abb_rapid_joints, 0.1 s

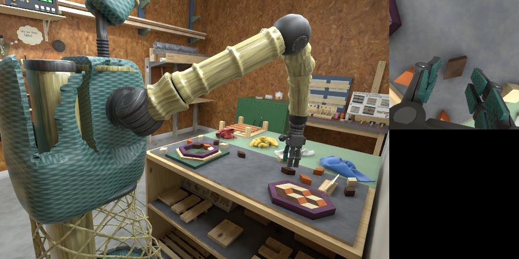R joints 133 38 10 93 -47 -48 61, 761 -481 82, -1 0 -100, 74 67 0, 54. Torso joints 596. Base. Camera -304 -841 508, 69 68 -27, 71 -70 4
MoveAbsJ [133.2,38.0,9.6,93.1,-46.7,-47.8,60.5], vmax, fine, tool0;
g_MoveTo 53.8;
Set_torso [595.9];
Set_base [0.0,0.0,0.0];

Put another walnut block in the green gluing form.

MoveAbsJ [132.7,37.9,9.5,93.1,-46.7,-47.3,60.5], vmax, fine, tool0;
